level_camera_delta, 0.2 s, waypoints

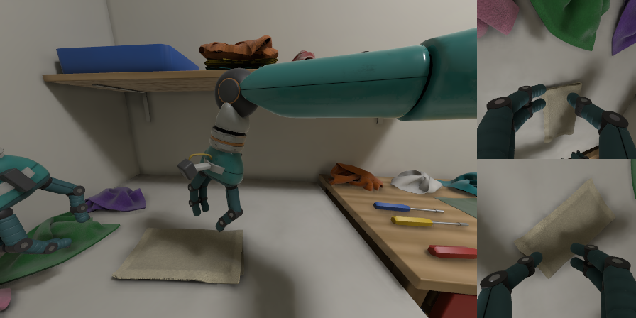R -56 205 276, -24 97 4, -76 -21 62, 40, tips 0 -29 146, 12 28 147, -12 28 146. L -306 204 237, 19 93 32, 7 -34 94, 30, tips 0 24 146, 12 -23 146, -12 -23 146. Base. Head 3 17. Camera 1084, 0 30 96, 100 0 0

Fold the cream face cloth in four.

R476510508505477489499t500500500i500500500m500500500 L500500500500500500501t500500500i500500500m500500500 B500500500 E501500
